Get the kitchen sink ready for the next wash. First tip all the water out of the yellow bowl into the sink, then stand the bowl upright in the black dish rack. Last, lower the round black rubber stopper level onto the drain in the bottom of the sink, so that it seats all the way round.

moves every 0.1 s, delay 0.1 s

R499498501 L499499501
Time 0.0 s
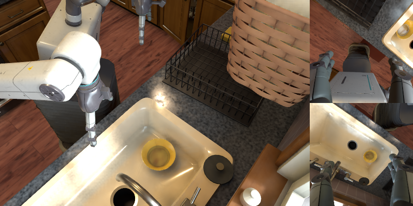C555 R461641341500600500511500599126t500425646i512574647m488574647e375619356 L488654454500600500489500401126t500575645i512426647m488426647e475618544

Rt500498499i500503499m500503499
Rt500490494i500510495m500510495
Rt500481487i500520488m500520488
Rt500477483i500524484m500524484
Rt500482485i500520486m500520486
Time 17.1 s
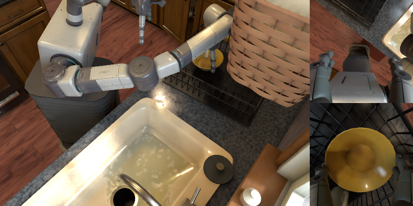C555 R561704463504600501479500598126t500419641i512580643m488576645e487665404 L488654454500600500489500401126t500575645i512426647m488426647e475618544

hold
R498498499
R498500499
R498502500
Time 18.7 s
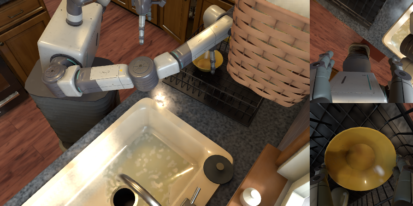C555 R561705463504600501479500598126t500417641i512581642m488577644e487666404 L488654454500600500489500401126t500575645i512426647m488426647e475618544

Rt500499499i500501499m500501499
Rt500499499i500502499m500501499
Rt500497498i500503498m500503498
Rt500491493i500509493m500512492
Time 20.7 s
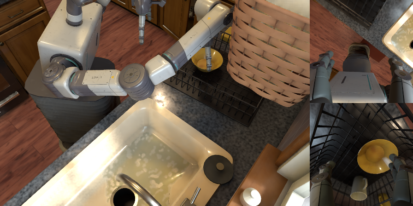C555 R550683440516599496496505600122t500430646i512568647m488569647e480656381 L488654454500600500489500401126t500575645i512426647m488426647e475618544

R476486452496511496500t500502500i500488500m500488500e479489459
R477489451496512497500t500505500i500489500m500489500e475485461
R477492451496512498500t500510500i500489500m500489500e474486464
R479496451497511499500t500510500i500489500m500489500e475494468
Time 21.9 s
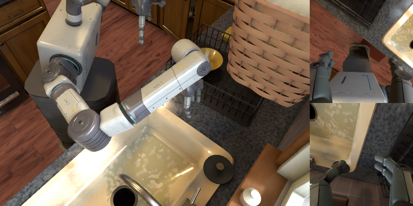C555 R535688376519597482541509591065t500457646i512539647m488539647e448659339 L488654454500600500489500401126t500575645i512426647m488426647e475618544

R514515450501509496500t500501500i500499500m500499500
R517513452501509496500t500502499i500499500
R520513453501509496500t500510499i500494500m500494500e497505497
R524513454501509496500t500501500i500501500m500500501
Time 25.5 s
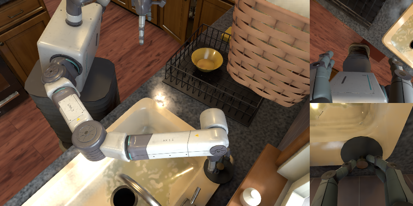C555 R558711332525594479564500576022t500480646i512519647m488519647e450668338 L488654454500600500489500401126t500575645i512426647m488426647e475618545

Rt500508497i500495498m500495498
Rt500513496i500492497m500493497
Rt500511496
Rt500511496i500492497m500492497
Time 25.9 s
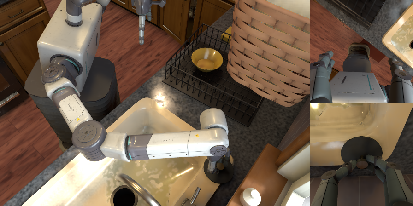C555 R558711332525594479564500576020t500482645i512518646m488518647e450669338 L488654454500600500489500401126t500575645i512426647m488426647e475618545

R498496502
R494491503
R487485506
R473483511
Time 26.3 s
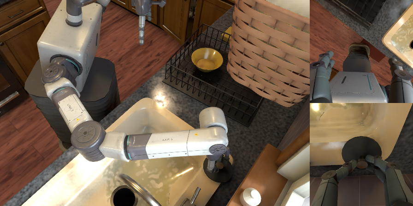C555 R556709333525594479564500576019t500482645i512518646m488517646e448668336 L488654454500600500489500401126t500575645i512426647m488426647e475618545

R460485515499501501500
R451491516500502501500
R447497517
R444503515500501501500
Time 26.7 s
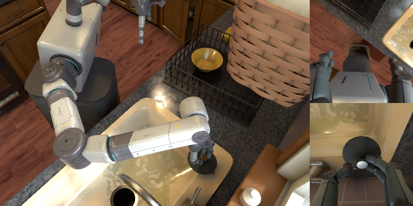C555 R537705340525594478566500575018t500483645i512517646m488517646e433669329 L488654454500600500489500401126t500575645i512426647m488426647e475618545

R444507513500501501500
R443512511
R445515508
R445519503
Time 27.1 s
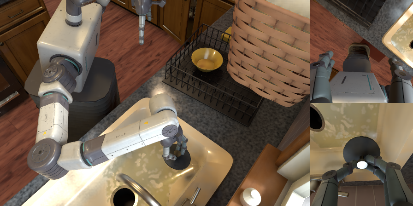C555 R514710344524594478566501575017t500483645i512517646m488517646e413675324 L488654454500600500489500401126t500575645i512426647m488426647e475618545

R447522499
R450523494
R451525490
R453527484500501500500e446517508
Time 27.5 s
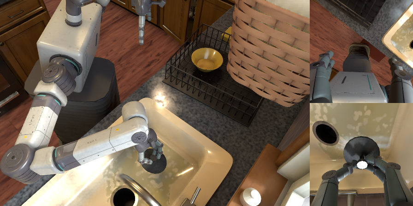C555 R492721341524594478566501575017t500483645i512517646m488517646e390681324 L488654454500600500489500401126t500575645i512426647m488426647e475618545

R457527478e449519512
R461528471
R466527467
R469530465
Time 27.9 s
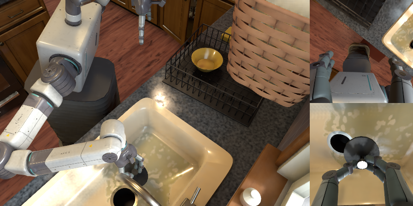C555 R475734330524594478567500574017t500484645i512517646m488517646e368688331 L488654454500600500489500401126t500575645i512426647m488426647e475618545

R474530464
R481529471e484504510
R488526479500501500500e493503505
R493521488e498502502
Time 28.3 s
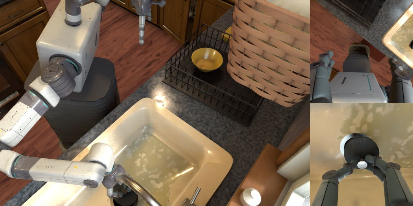C555 R467747317524595478567500574016t500484645i512517646m488517646e359690336 L488654454500600500489500401126t500575645i512426647m488426647e476618545

R496516495
R498508499
hold
hold
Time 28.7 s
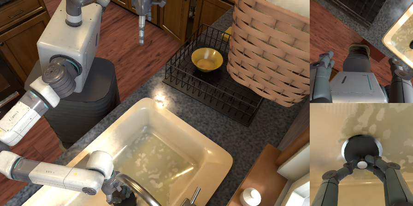C555 R466752315524594478568500574016t500484645i512517646m488517646e358690336 L488654454500600500489500401126t500575645i512426647m488426647e476619545

hold
hold
R500500502
R500503502
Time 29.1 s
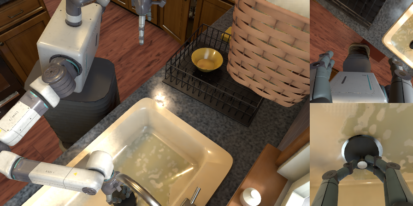C555 R466752315524595478568500574016t500484644i512517646m488517646e358690336 L488654454500600500489500401126t500575645i512426647m488426647e476619545

R500504502
R500503502
R499503501
R499504501
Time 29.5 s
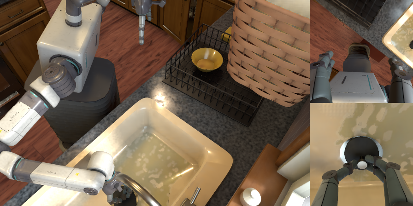C555 R466754316524594478568500574015t500484644i512516645m488516646e359689336 L488654454500600500489500401126t500575645i512426647m488426647e476619545

R499497501
hold
hold
hold
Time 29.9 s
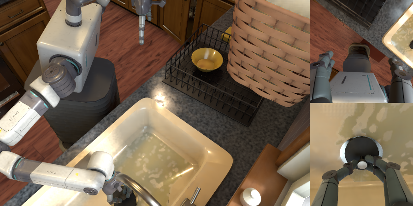C555 R466754316524595478568500574015t500484644i512516645m488516646e359689336 L488654454500600500489500401126t500575645i512426647m488426647e476619544

hold
hold
Rt500504499i500496499m500496499
R499497501t500501500i500499500m500499500
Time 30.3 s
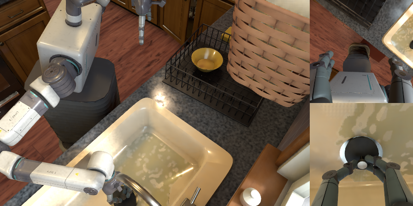C555 R466754316524594478568500574016t500484644i512517645m488516646e359689336 L488654454500600500489500401126t500575645i512426647m488426647e476619545

Rt500499500i500501500m500501500
R499496501t500499500i500502500m500502500
Rt500498500i500502500m500502500
R499495501t500498500i500503500m500503500
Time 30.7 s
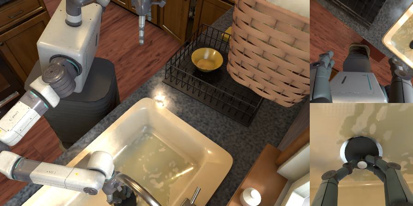C555 R466753316524594478568500574020t500482645i512519646m488519646e359689336 L488654454500600500489500401126t500575645i512426647m488426647e476619545

R498489503t500491500i500508500m500508500
R496481505t500486500i500514500m500513500
R494470506t500481501i500518501m500518501e495502503
R493459507t500482500i500518500m500518500e498501502
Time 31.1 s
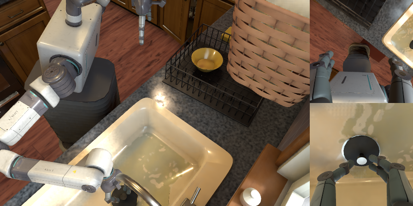C555 R465746317524594478568500574046t500468645i512531646m488531646e357689337 L488654454500600500489500401126t500575645i512426647m488426647e476619545

R494452507i500512500e500500500
R496448506e504500497
R497451505e507500495
R498458504e509498494
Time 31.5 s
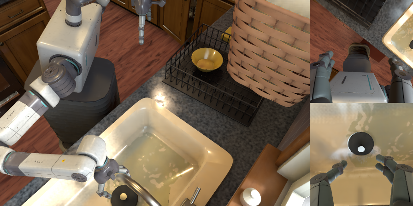C555 R463725319524594478567500574069t500457645i512542646m488543646e357689337 L488654454500600500489500401126t500575645i512426647m488426647e476619545

R499469503e509498494
R500479502
R499488501
hold
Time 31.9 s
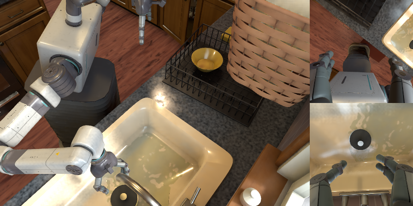C555 R463716320524594478568500574069t500456645i512543646m488543646e359689335 L488654454500600500489500401126t500575645i512426647m488426647e476618545

hold
R500499501
hold
hold
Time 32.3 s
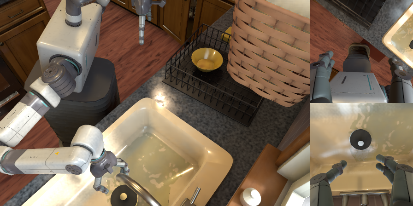C555 R463716320524595478568500574069t500456645i512543646m488543646e360689335 L488654454500600500489500401126t500575645i512426647m488426647e476619545

hold
hold
hold
hold
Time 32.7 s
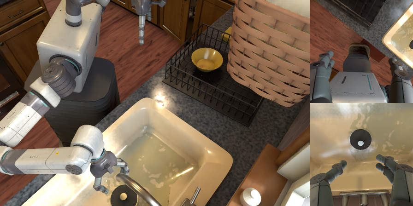C555 R463716320524595478568500574069t500456645i512543646m488543646e360689335 L488654454500600500489500401126t500575645i512426647m488426647e476619545

hold
hold
hold
hold
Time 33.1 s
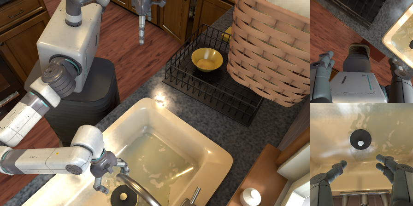C555 R463716320524595478568500574069t500456645i512543646m488543646e360689335 L488654454500600500489500401126t500575645i512426647m488426647e476619545

hold
hold
hold
hold
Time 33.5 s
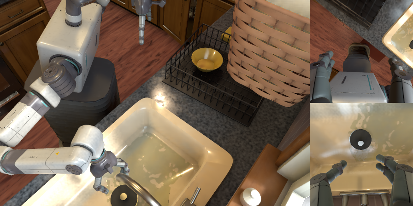C555 R463716320524595478568500574069t500456645i512543646m488543646e360689335 L488654454500600500489500401126t500575645i512426647m488426647e476619545

done
